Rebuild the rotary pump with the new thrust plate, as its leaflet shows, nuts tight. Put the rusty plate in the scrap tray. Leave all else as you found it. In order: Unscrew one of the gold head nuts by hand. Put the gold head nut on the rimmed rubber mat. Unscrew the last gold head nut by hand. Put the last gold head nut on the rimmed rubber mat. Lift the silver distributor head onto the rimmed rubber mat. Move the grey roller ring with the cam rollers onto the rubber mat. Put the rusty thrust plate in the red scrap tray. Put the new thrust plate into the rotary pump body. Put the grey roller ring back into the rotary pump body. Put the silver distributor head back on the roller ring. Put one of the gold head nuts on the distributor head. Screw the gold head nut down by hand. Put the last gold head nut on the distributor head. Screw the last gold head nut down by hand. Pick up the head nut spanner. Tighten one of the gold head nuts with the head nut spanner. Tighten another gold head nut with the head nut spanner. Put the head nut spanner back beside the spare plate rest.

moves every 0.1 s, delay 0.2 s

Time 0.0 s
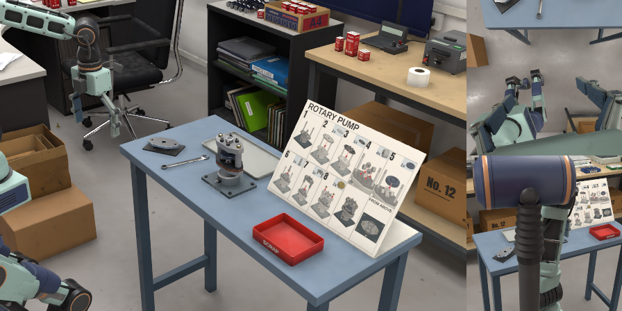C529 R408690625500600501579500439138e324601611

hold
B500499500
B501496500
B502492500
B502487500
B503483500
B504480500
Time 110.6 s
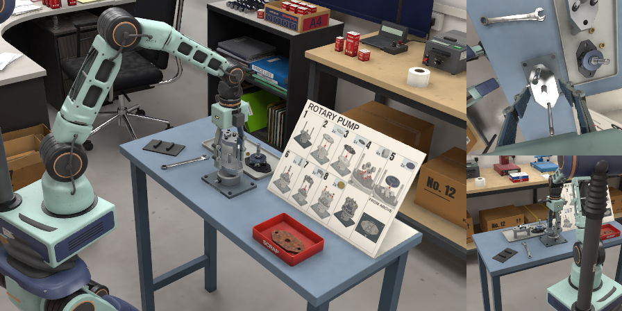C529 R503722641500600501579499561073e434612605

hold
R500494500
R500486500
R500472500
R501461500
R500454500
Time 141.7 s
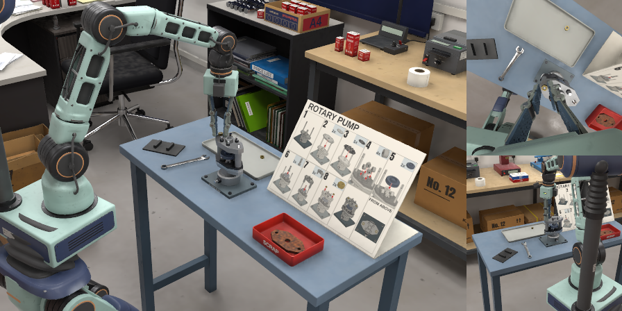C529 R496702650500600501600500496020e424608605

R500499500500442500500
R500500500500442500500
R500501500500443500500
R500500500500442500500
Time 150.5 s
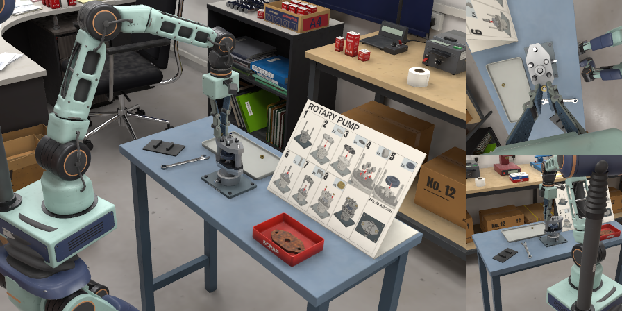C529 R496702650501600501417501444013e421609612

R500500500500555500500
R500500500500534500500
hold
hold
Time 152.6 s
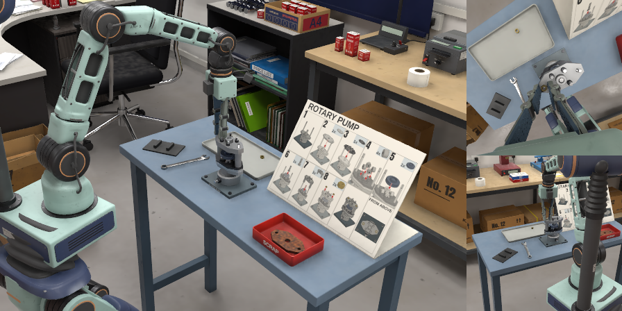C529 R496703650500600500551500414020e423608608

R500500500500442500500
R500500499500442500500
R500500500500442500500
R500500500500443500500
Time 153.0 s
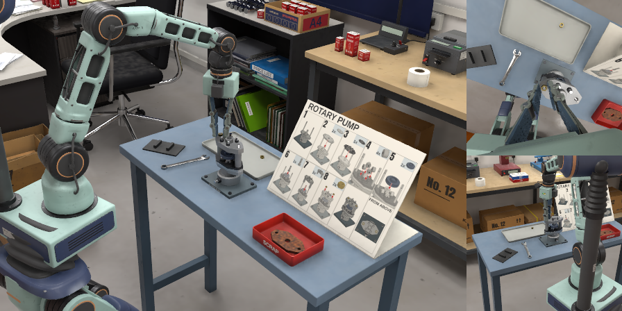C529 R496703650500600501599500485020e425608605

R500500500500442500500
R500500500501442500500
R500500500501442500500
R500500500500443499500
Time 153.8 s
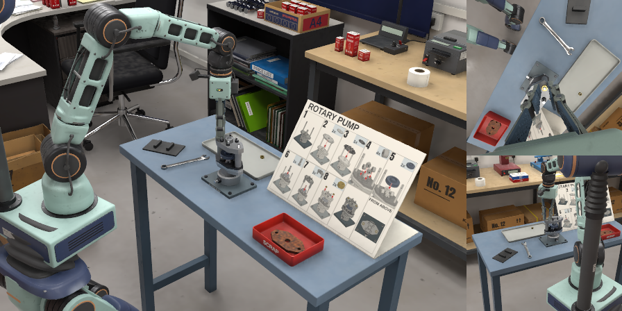C529 R496703650501600500496500600020e427608600

R500500499500524500500
R500500499500547500500
R500500499500557500500
R500500499500558501500
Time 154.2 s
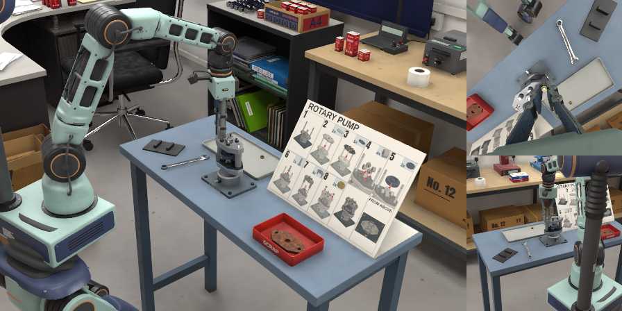C529 R496703650500600500483500598013e428609600

R500500499500558501500
R500500499499558500500
R500500499499558500500
R500500499500558501500
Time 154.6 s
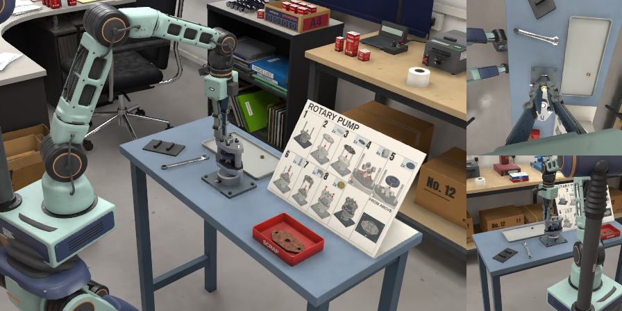C529 R496703650500600501564499577013e426608602

R500500499500558501500
R500500499499558500500
R500500499499558500500
R500500499500557501500
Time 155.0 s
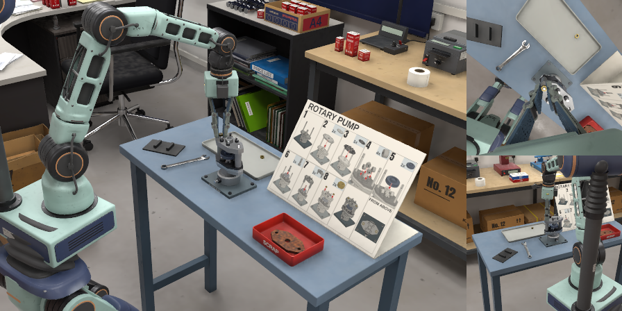C529 R496703650500600501600500499013e425608605

R500500499500557501500
R500500499499558500500
R500500499499558500500
R500500499500558500500
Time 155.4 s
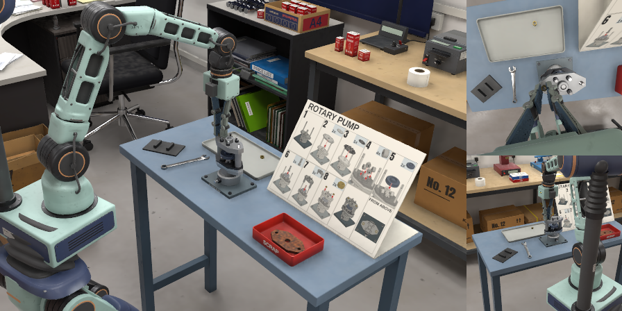C529 R496703650500600501563501422013e423608607

R500500499500558500500
R500500499500558500500
R500500500500557501500
R500500500500558501500
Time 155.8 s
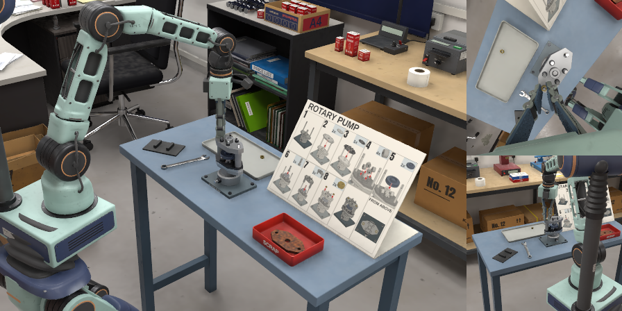C529 R496703650500600501480501402013e422609610

R500500500500558500500
R500500500499557500500
R500500500499558500500
R500500500500553500500
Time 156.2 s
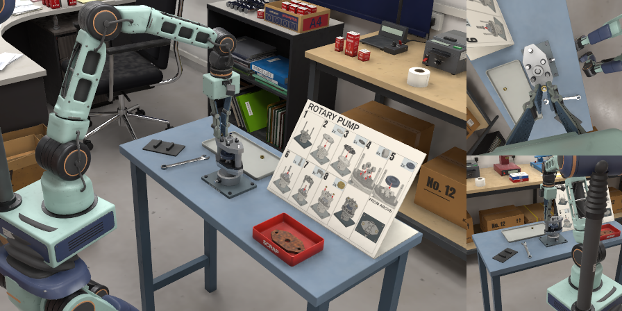C529 R496703650500600501412501453013e420609612

R500500500500533500500
hold
hold
R500500500500500500500
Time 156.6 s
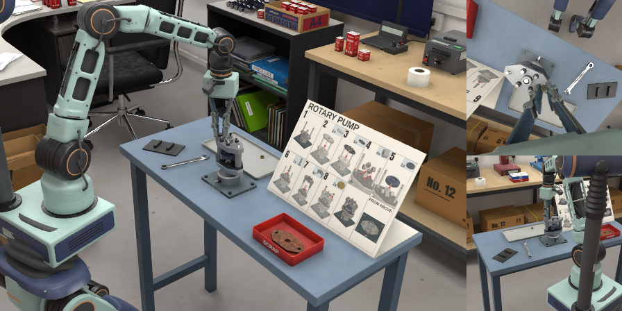C529 R496703650500600501403500524013e419609615

R500500500500500500510
R500500500500499500507
R500501500500494500500
R500501500500474500500
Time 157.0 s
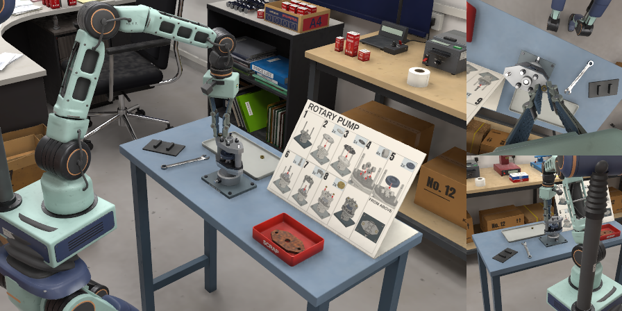C529 R496703650500600501403500525017e419609615

R500501500500453500500
R500501500500444500500
R500501500500442500500
R500501500500442500500
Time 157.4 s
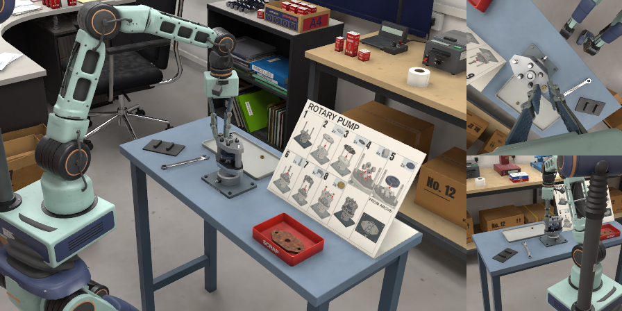C529 R496703650500600501403500476020e420609614

R500501500500443500500
R500501500501443500500
R501501500500442500500
R501501500500442500500
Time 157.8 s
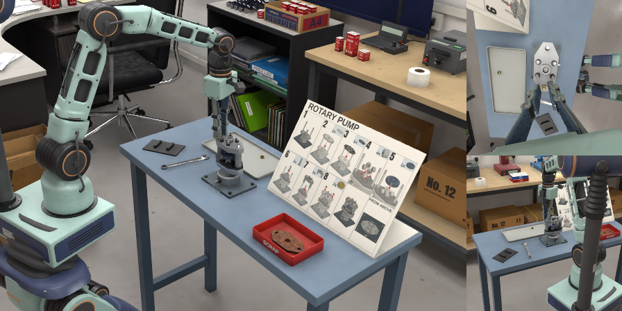C529 R496703650500600501456501410020e421609611

R500501500500442500500
R500501500500441500500
R500500500500442500500
R501500501500443500500
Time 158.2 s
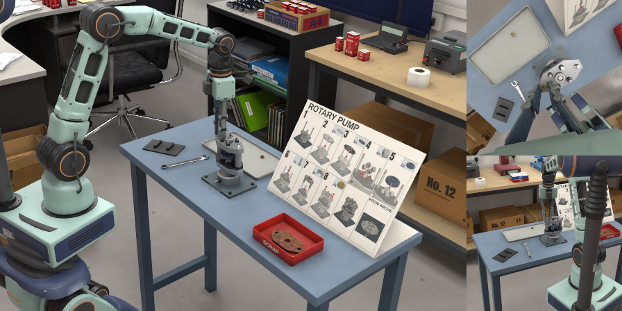C529 R496703650500600500542500409020e423608608

R500500500500443500500
R500500500500442500500
R500500500500442500500
R500500500500443500500
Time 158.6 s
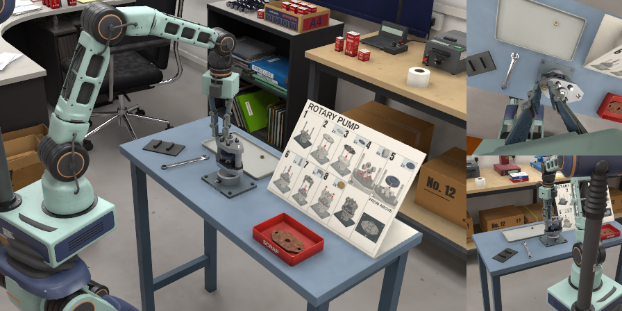C529 R496703650500600500597500475020e424608606

R500500500500443500500
R500500500501442500500
R500500500501442500500
R500500500500442500500
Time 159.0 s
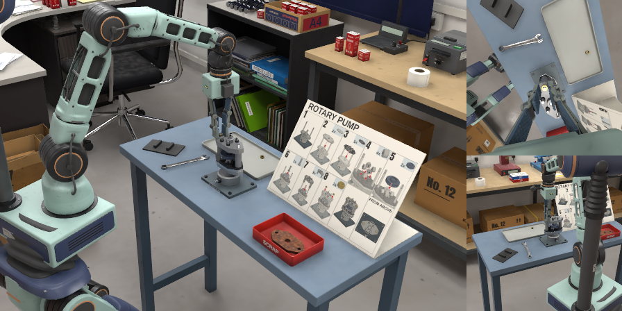C529 R496703650500600500581500558020e426608603

R500500500500442500500
R500500500500443500500
R500500500500447499487
R500500500500467499500
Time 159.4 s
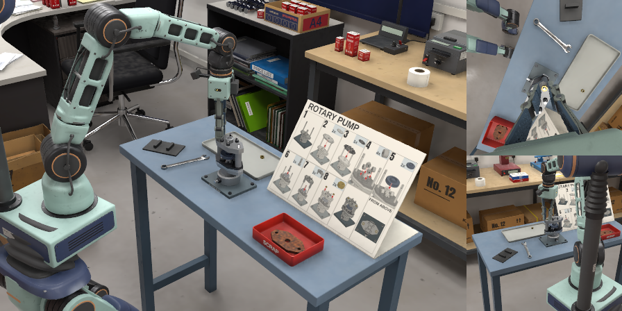C529 R496703650500600501507499600020e427609601

R500500500500494500500
R500500500500524501500
R500500500500547500500
R500500500500557500500
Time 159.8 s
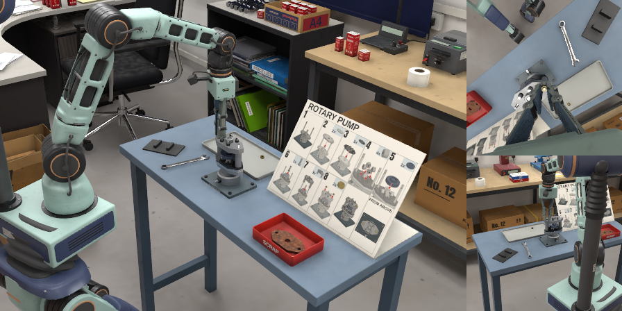C529 R496703650500600500475500597013e428609600

R500500499500558500500
R500500499500557501500
R500500499500558501500
R500500499499558500500
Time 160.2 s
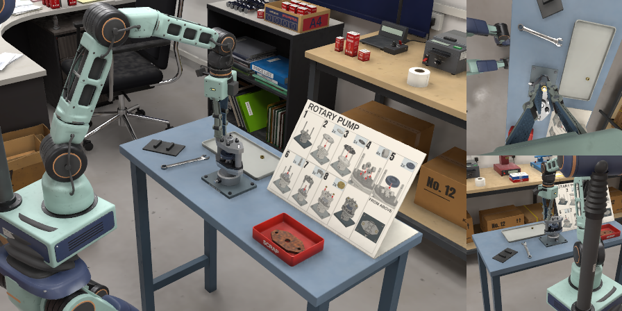C529 R496703650500600501556499583013e426608602

R500500499499557500500
R500500499500558501500
R500500499500558501500
R500500499499558500500
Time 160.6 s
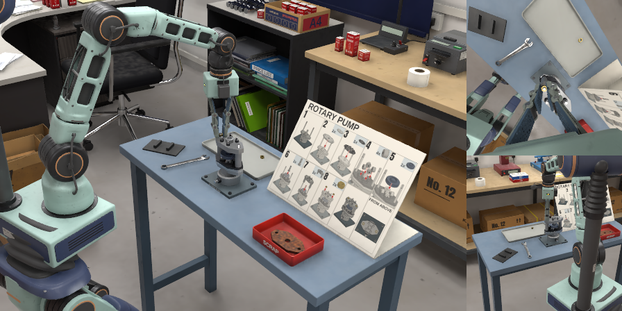C529 R496703650500600501599500510013e425608604

R499500499499558500500
R499500499500558501500
R499500499500557501500
R499500499500557501500
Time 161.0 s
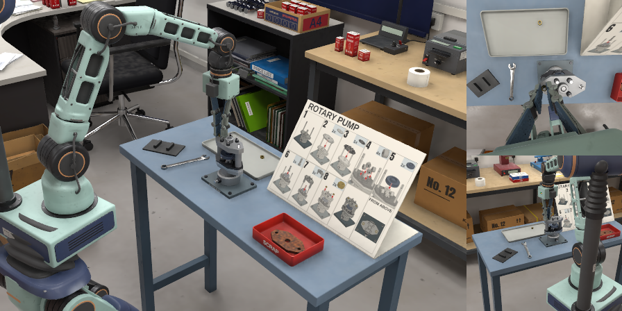C529 R496703650501600501570500429013e424608607

R499500499500558500500
R499500499499558500500
R499500500499557501500
R499500500500557501500
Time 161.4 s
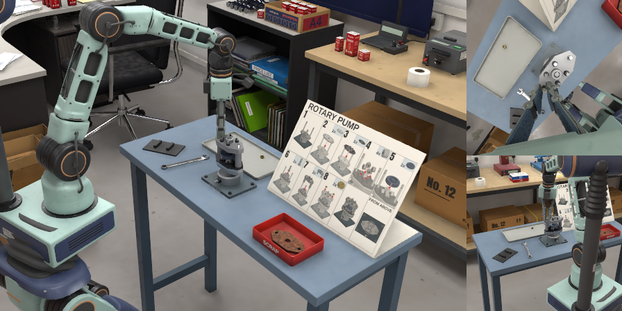C529 R496703650501600501490501400013e422608609

R499500500500558500500
R499500500500558500500
R500500500500557500500
R500500500500558500500
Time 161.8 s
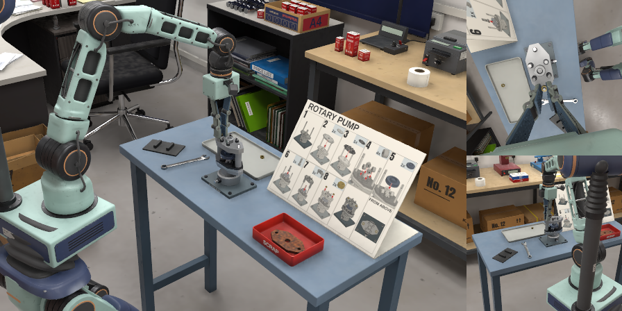C529 R496703650500600501417501444013e421609612

R500500500500554500500
R500500500500533500500
hold
R500500500500502500500
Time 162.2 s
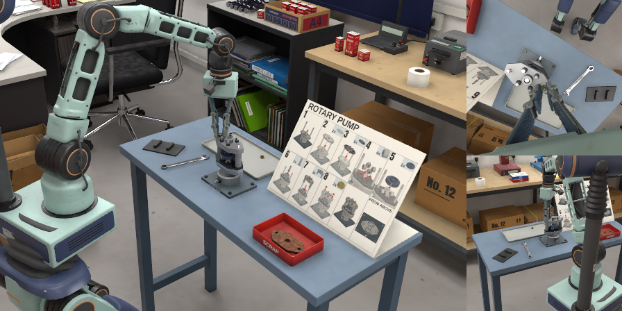C529 R496703650500600501402500521013e419609615

hold
hold
R500501500500498500510
R500501500500493500507
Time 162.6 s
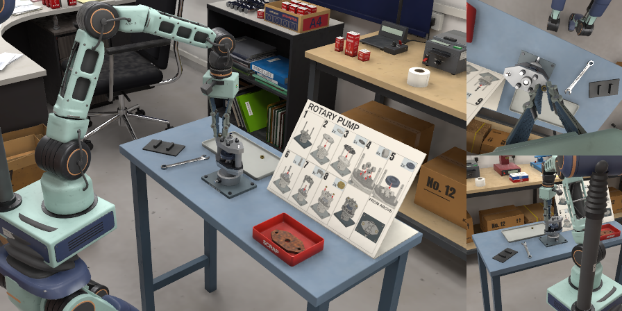C529 R496703650500600501403500525013e419609615

R500501500500474500500
R500501500500454500500
R500501500500444500500
R500501500500442500500
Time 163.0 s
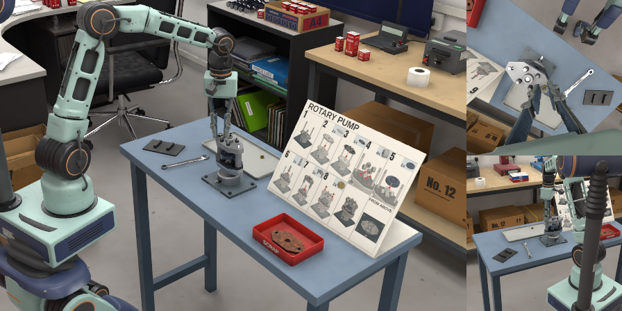C529 R496703650501600501400501498020e419609614

R500501500500441500500
R501501500500442500500
R501501500500442500500
R501501500500442500500
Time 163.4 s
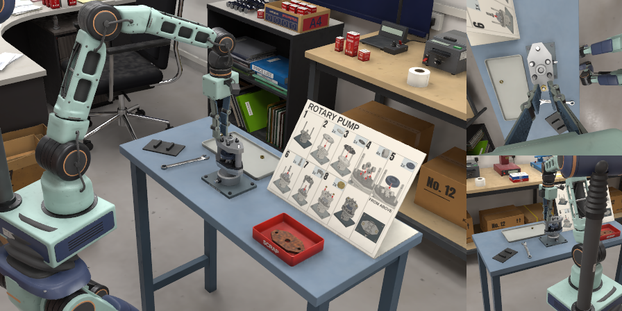C529 R496703650500600501438501421020e421609611

R500501500501442500500
R500501500501443500500
R500501500500443500500
R501501501500442500500
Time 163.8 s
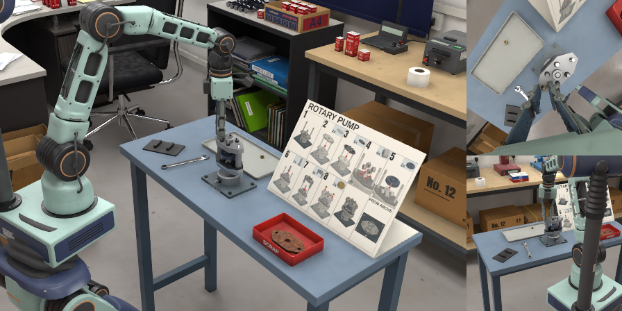C529 R496703650500600501521501402020e422608609

R501501501500442500500
R500501500500443500500
R499500500500442500500
R500500500500442500500
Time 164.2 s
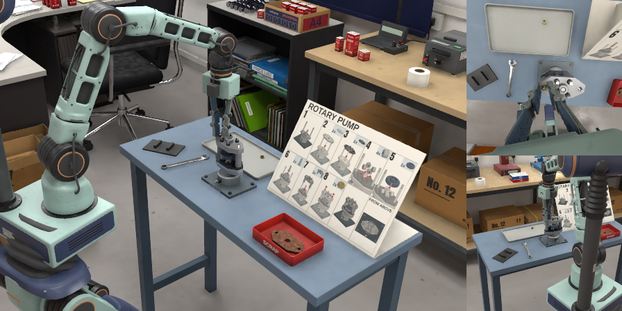C529 R496703650500600500589500454020e424608606

R500500500501442500500
R500500500501442500500
R500500500500442500500
R500500500500443499500
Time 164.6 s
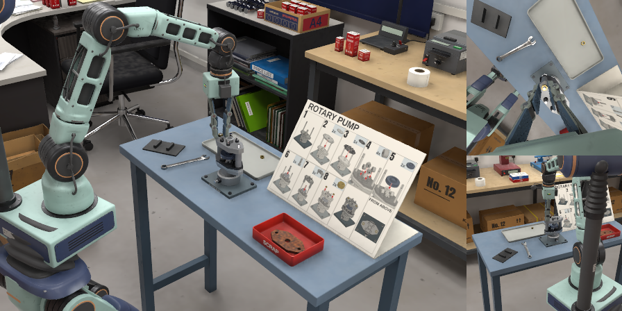C529 R496703650500600501592500540020e425608604

R500500500500442500500
R500500500500443500500
R500500501500443500500
R499500500500446500487
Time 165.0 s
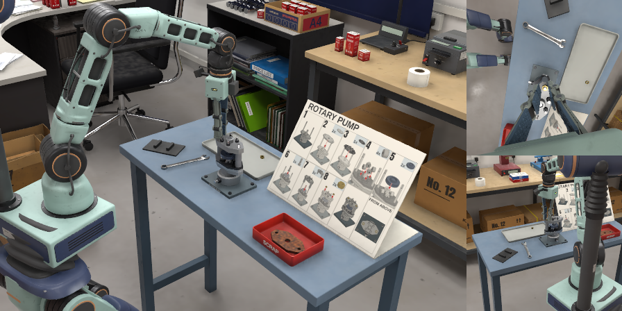C529 R496703649500600500528500596020e427608602

R500500499501467500500
R500500499501495500500
R500500500500524500500
R500500500499545500500
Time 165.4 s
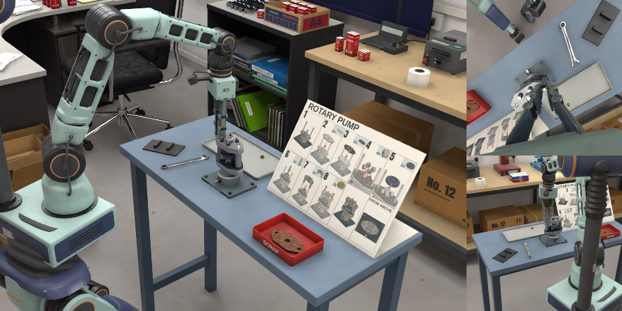C529 R496703650500600501468499595013e428609600

R500500500499554500500
R501500499500555500500
R501500499500556500500
R500500499500556500500
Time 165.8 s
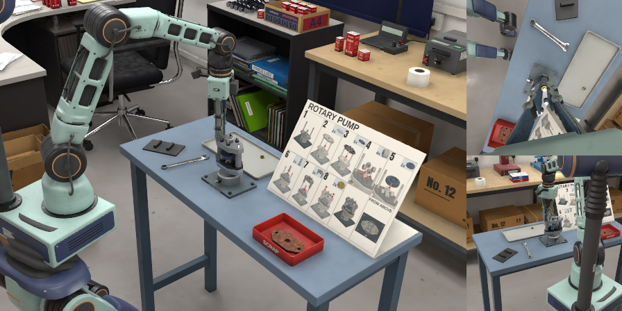C529 R496703650500600501534499594013e427608601

R500500499499555500500
R500500498499556501500
R500500498500556501500
R500500498500556501500
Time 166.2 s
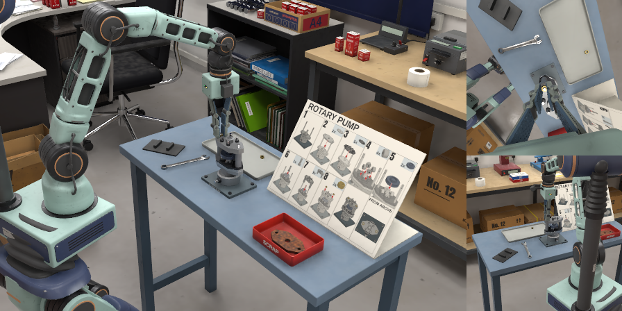C529 R496703650501600501593499537013e425608603

R500500498499556501500
R499500498499556501500
R499500498499556500500
R499500498499555500500
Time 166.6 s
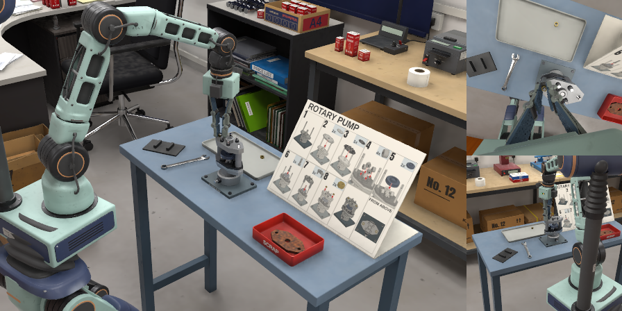C529 R497703650500600501589500454013e424608606

R499500499499555501500
R499500499500556501500
R499500499500556501500
R499501499500555500500
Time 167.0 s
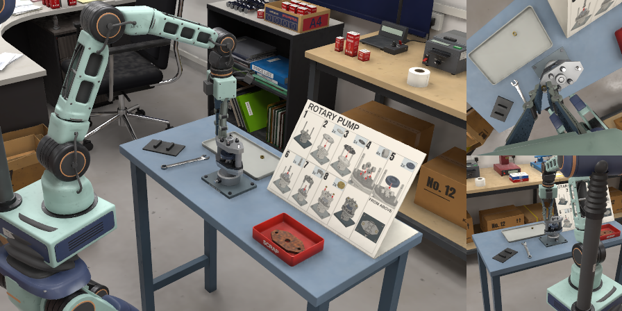C529 R497703650500600501524501403013e423609608

R499501499500556500500
R499501500500556501500
R499501500500555501500
R499501500500555500500
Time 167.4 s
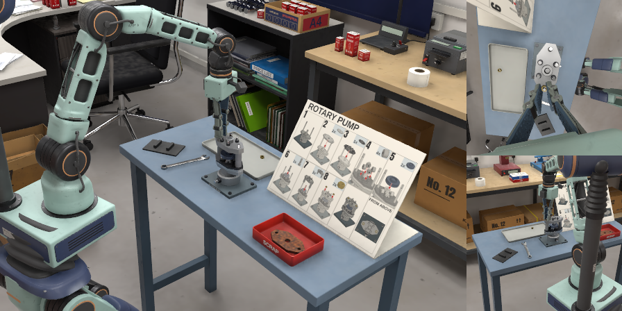C529 R497703650501600501442501418013e421609610

R499501500500555500500
R500501501500555500500
R500501501500556500500
R500501501500556500500
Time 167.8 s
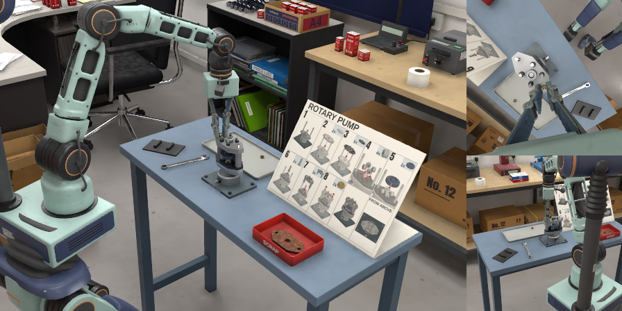C529 R496703650500600501401501488013e420609613

R500501501500556500500
R501501500500552500500
R501501500500533500500
hold
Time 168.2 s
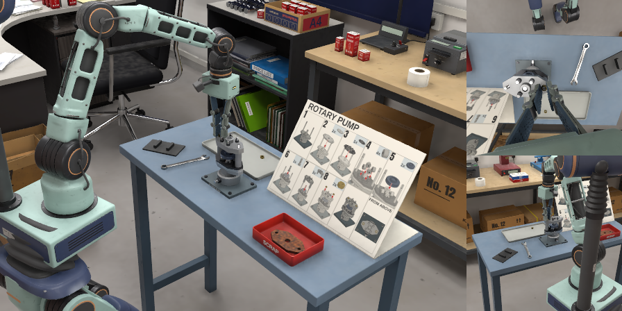C529 R496703650500600501425500566014e418610617

R500501500500502500500
hold
R500501500500500500510
R501501500500500500506
